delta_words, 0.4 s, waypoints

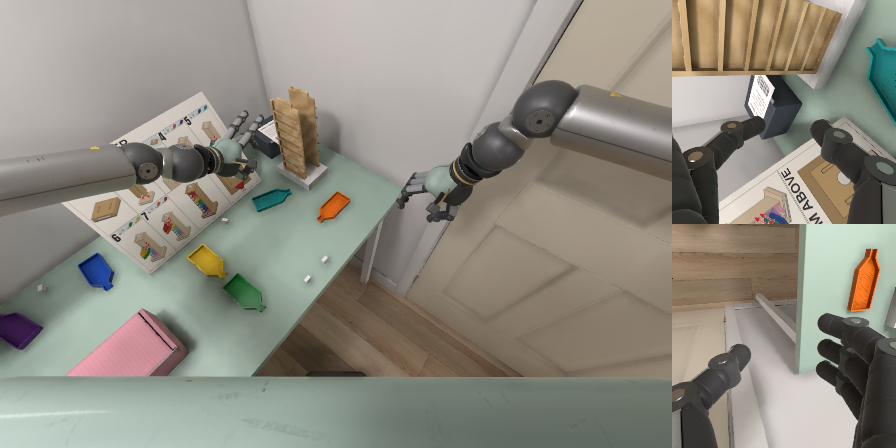R 197 529 402, -29 94 18, -79 -34 51, 56, tips 0 -38 145, 23 36 147, 0 36 147, -23 36 146. L -230 541 593, 35 57 74, -17 82 -55, 38, tips 0 32 145, 23 -100 132, 0 -24 147, -23 -102 129. Base. Head 0 56. Camera 1503, 0 83 56, 100 0 0

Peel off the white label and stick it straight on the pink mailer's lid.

R right 0 close 1t500500500i500499500m500500500r500501500 L left 8 down 13 away 54 tipaway 7 cw 1 tipright 2 close 3t500495500i500497497m500498500r500499500 B500500500
